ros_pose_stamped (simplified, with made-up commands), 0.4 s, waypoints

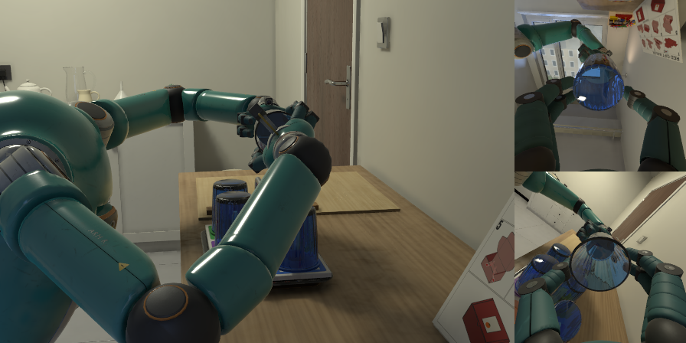R 458 -43 260, 1 100 0, 71 -1 70, 69, tips 0 -44 145, 12 41 147, -12 42 146. L 465 37 261, -5 -100 3, 100 -5 0, 64, tips 0 40 145, 12 -44 146, -12 -40 147. Base. Camera 296 -1071 436, 12 97 -22, 99 -12 -1
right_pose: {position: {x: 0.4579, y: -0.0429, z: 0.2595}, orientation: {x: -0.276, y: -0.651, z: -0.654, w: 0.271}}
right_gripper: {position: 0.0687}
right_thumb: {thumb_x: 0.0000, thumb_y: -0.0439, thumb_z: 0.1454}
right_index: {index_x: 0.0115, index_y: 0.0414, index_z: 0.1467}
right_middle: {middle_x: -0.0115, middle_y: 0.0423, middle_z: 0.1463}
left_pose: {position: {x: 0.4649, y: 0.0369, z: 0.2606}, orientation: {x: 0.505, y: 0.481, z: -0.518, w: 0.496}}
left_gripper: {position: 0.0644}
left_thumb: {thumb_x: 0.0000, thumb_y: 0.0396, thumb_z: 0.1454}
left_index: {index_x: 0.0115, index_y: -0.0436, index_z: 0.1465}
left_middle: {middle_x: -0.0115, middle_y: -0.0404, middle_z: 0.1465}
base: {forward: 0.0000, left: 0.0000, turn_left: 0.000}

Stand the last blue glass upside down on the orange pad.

right_pose: {position: {x: 0.4580, y: -0.0429, z: 0.2586}, orientation: {x: -0.275, y: -0.650, z: -0.655, w: 0.271}}
right_gripper: {position: 0.0703}
right_thumb: {thumb_x: 0.0000, thumb_y: -0.0458, thumb_z: 0.1454}
right_index: {index_x: 0.0115, index_y: 0.0432, index_z: 0.1468}
right_middle: {middle_x: -0.0115, middle_y: 0.0439, middle_z: 0.1463}
left_pose: {position: {x: 0.4648, y: 0.0369, z: 0.2606}, orientation: {x: 0.504, y: 0.482, z: -0.517, w: 0.496}}
left_gripper: {position: 0.0470}
left_thumb: {thumb_x: 0.0000, thumb_y: 0.0132, thumb_z: 0.1393}
left_index: {index_x: 0.0115, index_y: -0.0216, index_z: 0.1433}
left_middle: {middle_x: -0.0115, middle_y: -0.0173, middle_z: 0.1422}
base: {forward: 0.0000, left: 0.0001, turn_left: 0.000}
